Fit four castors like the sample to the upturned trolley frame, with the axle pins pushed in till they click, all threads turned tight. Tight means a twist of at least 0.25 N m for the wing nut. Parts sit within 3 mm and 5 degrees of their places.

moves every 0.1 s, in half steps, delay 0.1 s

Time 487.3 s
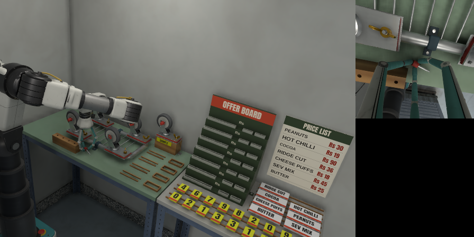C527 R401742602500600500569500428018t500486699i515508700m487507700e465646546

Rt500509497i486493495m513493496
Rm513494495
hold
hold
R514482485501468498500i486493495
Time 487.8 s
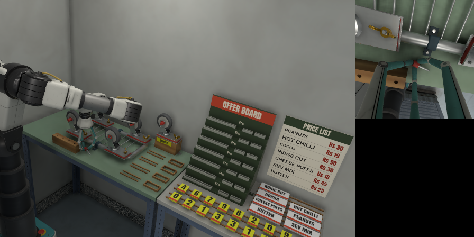C527 R401742602500600500569500428014t500488698i514507699m489506699e465646546

R529464472504434498500
R545448462505406496500
R549442457504394495500
R553440455503390492500m513495496
R553440455502388491500
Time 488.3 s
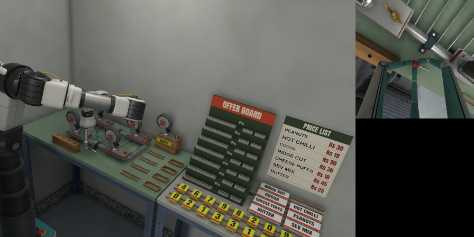C527 R408735597501600503594500465014t500489698i514507699m489506699e471639538

R553440455502386491500e533434422
R550438455502386491500
R550438455500386490500
R550440455500388487500
R549444457500394487500t500506498m514496495
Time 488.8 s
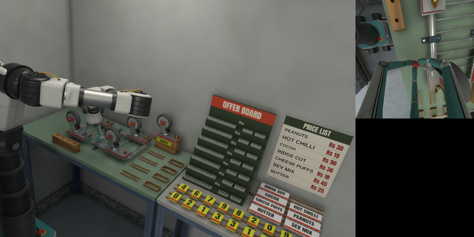C527 R418724589503600507592494538014t500489698i514507699m489506699e477626522

R542450462500406487500
R528464474499436492500
R513480487499466494500i485494494m513495495
hold
hold
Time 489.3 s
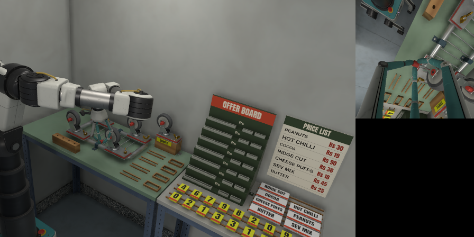C527 R428713581505599511547488587014t500489698i514507699m489506699e479620507

hold
hold
R498500503503504500500
R498500509505508496500
R502500514505508496500
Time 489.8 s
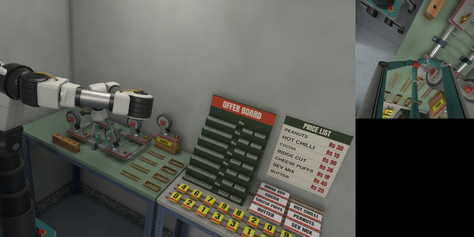C527 R428713582506599511547487587014t500489698i514507699m489506699e479620508

R503498515
R505498516i484495494
R506498515
hold
Rt500504499i487495495m512497496
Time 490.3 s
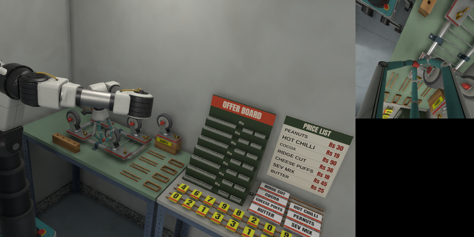C527 R430714585508599513549485586014t500489698i514507699m488506699e479620509

Rt500502500i489497497m510498497
Ri488496496
hold
hold
hold
R499496502
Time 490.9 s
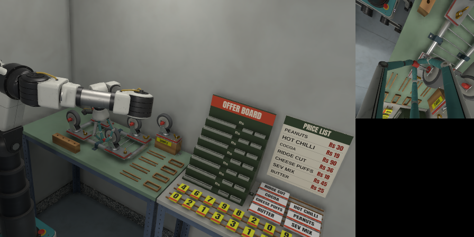C527 R430714585508599513549485586015t500488699i514507699m488506699e479620510

R503496510
R506498518
R510498523e499494507
R510498523
R506496518
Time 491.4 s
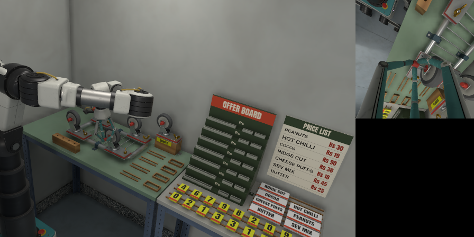C527 R431714588507599513549485586015t500488699i514507699m488506699e479620511

Rt500505498i486497495m511498496
R501498506t500506498i485496495m512498496
Rt500507497i484496494m514497495
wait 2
Rt500503499i492498498m507499498
Rt500500501i500500501m500500501
Rt500499500i501501500m499501500
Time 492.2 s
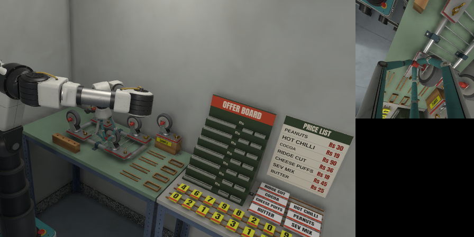C527 R432714590507599513549485586014t500487698i514506698m488505699e479619512

Rt500499500i501501500m499501500
Rt500499499i501502499m499502499
Rt500498500i502502500m498502500
Rt500498500m498502500
hold
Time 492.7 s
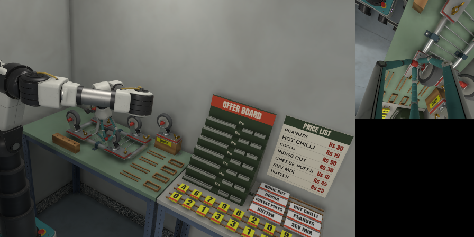C527 R432713590508599513549485586022t500483699i517508698m486507699e479619512

R493498492499500502500t500498500i499500500m498502500
R488500483495500504500i500501500m498502500
R482500474492498504500t500498500
R478502470491498505500i501502501
R481500475492498504500
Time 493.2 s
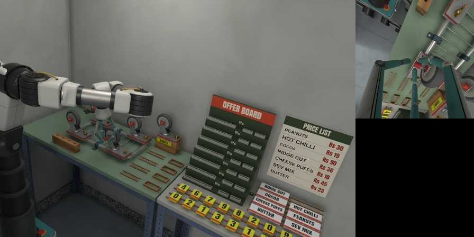C527 R431714587506599510549488586026t500480699i517509699m483510699e479620512

R488500483t500500501
hold
hold
R497498500
Rt500506500i496498500m504498501
hold
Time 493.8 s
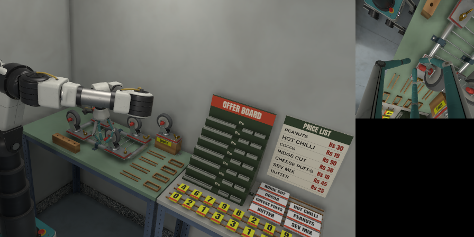C527 R429714584504600508549491587028t500480700i518510700m483510699e479620511

Rt500506500i495498500m504498500
Rt500506500i496498500m505497500
Rt500506500i496497500m505497500
Rt500506500i496497500m505497500
Rt500506500i496497500m505497500
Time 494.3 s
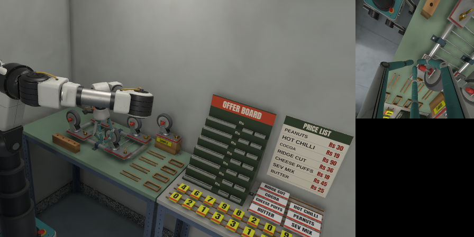C527 R429714584504600508549491587010t500491700i511507700m490506700e479620511

Rt500505500i495498500m505497500
R499498502i495498500m505497500
R501498506505500496500t500502499i495497500m504497499
R503498512509500495500t500505498i496497498m506496497
R505498516512500494500t500506497i495497497m507495496
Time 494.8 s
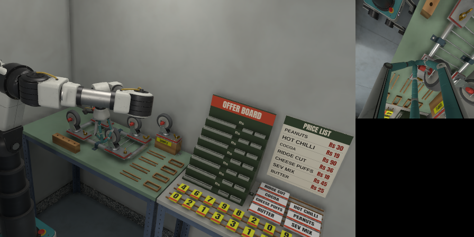C527 R429714585505600508549491587000t500495700i506504700m494504701e479620511

R508498519513500493500t500507498i494497497m508495497
R510498523515500491500i494498498
R512498527515500491500
R514498531517500491500
R517498534517500491500t500508496m507500497
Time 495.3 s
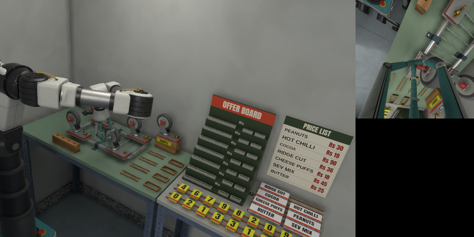C527 R431714588509598517548481586000t500493701i506499699m495499700e479620510

R515498532517500491500
R513498528513500493500m507501497
R510496520509500495500
R508496516t500509497i495504499
Rm507504499
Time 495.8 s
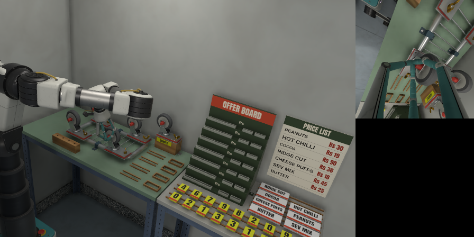C527 R433714592514596526547471584003t500490701i506496698m494496699e479621510

hold
Rm506505499
Ri496506499
Rt500509497
R506496512501500498500m506506499
R499496502496500502500i496506500
R493494489488500506500i497505500m505505499
R488488480483500509500t500505498i499506501m502507500
R484482475481500511500t500497499i503507501m496508501
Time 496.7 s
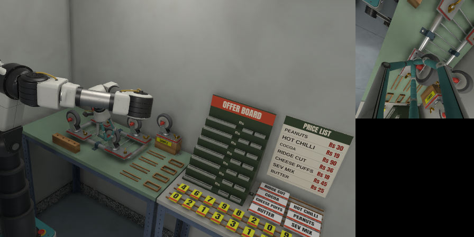C527 R433715592514596524546472584001t500491700i506498698m494498698e479621510

R484484478487500507500t500491500i506506501m493507501
hold
Rt500497500m497501500
hold
Rt500501500i499499500
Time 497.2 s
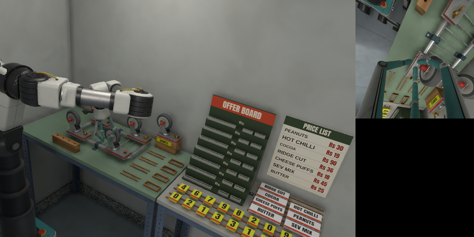C527 R431713588508599515548483586016t500485699i512508700m488508700e479620510

Rm500499500
R495484494499500502500t500493500i506503500m494503500e501504486
R489462484495500504500t500487500i511506500m489506500
R482436474491500505500t500484500i515508500m486508500
R477412464488500506500t500490500i510505500m491505500
R474400459485500506500t500496500
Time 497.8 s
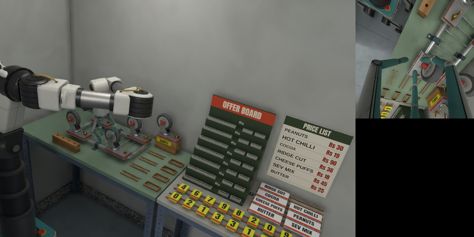C527 R430706585506599512548486587046t500470699i525514700m475515700e479619508

R473396456484500508500
R474402459485500509500
R477414464487500507500
R482438474491500505500
R489464484493500502500
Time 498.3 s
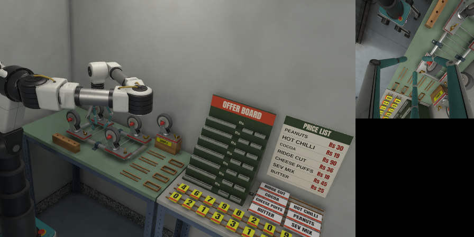C527 R424686576501600502549498587050t500468699i527516700m473516700e479613505

hold
hold
hold
hold
hold
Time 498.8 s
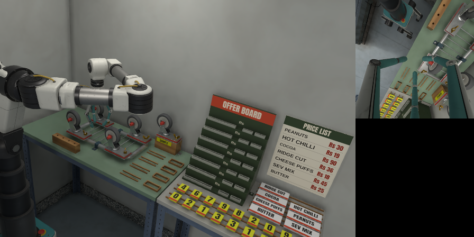C527 R424683574500600500549500587050t500468699i527516700m473516700e479612506

hold
hold
R496498499
hold
hold
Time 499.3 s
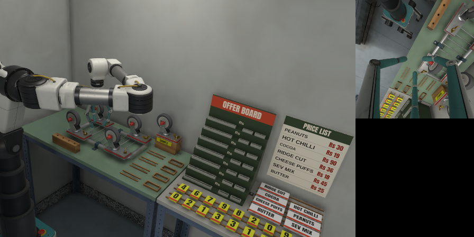C527 R424683574500600500549500587050t500468699i527516700m473516700e479612506

done
